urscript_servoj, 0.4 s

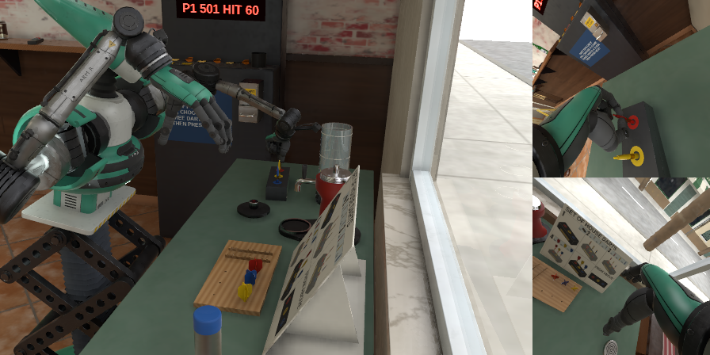R joints 110 79 -48 117 92 -106 36, 403 -328 406, 0 1 -100, 100 0 0, 96, tips 15 -12 123, 21 106 124, 4 106 125, -13 107 122, -28 104 102. L joints 123 67 -130 91 71 -102 129, 454 514 81, -11 3 -99, 34 -94 -7, 0, tips 18 -36 106, 19 -53 107, 7 -44 64, -10 -42 57, -22 -41 52. Torso joints 199. Base. Camera 662 -1153 669, -14 92 -36, 99 16 2
servoj([1.9186, 1.3796, -0.8351, 2.0349, 1.6113, -1.8421, 0.6318]) # right
rq_move(0) # right
set_thumb([0.015, -0.012, 0.123]) # right
set_index([0.021, 0.106, 0.124]) # right
set_middle([0.004, 0.106, 0.125]) # right
set_ring([-0.013, 0.107, 0.122]) # right
set_little([-0.028, 0.104, 0.102]) # right
servoj([2.1509, 1.1717, -2.2634, 1.5877, 1.2352, -1.7864, 2.2558]) # left
rq_move(255) # left
set_thumb([0.018, -0.036, 0.106]) # left
set_index([0.019, -0.053, 0.107]) # left
set_middle([0.007, -0.044, 0.064]) # left
set_ring([-0.010, -0.042, 0.057]) # left
set_little([-0.022, -0.041, 0.052]) # left
set_torso([0.199])
set_base([0.000, 0.000, 0.0000])

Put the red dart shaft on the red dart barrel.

servoj([1.9151, 1.3792, -0.8376, 2.0358, 1.6089, -1.8390, 0.6323]) # right
servoj([2.1303, 1.5861, -2.1459, 1.9657, 0.7641, -1.3805, 1.4794]) # left
set_thumb([0.020, -0.045, 0.102]) # left
set_index([0.021, -0.043, 0.101]) # left
set_middle([0.007, -0.045, 0.063]) # left
set_ring([-0.010, -0.043, 0.056]) # left
set_little([-0.022, -0.042, 0.051]) # left
set_torso([0.200])
set_base([0.000, 0.000, -0.0002])
